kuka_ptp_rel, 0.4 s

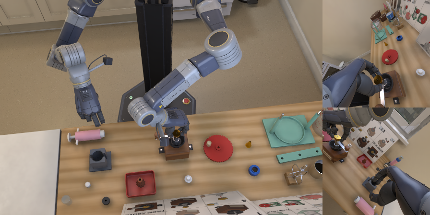R joints 38 45 -51 112 38 -96 12, 485 -141 996, 0 0 -100, 91 41 0, 33, tips 15 23 124, 24 70 125, 7 70 125, -10 40 66, -21 39 60. L joints 6 96 -116 60 102 -107 169, 503 140 942, 0 -1 -100, 49 -87 0, 22, tips 15 -27 125, 24 -64 126, 6 -64 126, -10 -40 66, -22 -39 59. Torso joints 594. Base. Camera 995 148 1929, -51 -6 -85, -9 100 -2

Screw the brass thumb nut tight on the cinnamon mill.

R: PTP_REL {A1 -0.16, A2 0.24, A3 0.12, A4 0.02, A5 0.12, A6 -0.19, A7 0.18}
R: GRIP(32.5)
L: PTP_REL {A1 5.27, A2 5.67, A3 -1.54, A4 22.75, A5 -17.58, A6 12.37, A7 -22.42}
L: GRIP(5.9)
L: SET_thumb({thumb_x 0.3, thumb_y -14.7, thumb_z -4.4})
L: SET_index({index_x -1.3, index_y 10.8, index_z -1.9})
L: SET_middle({middle_x 0.0, middle_y 10.0, middle_z -2.1})
L: SET_ring({ring_x 0.1, ring_y -0.6, ring_z -4.4})
L: SET_little({little_x 1.0, little_y -0.3, little_z -3.4})
SET_torso({t1 -1.2})
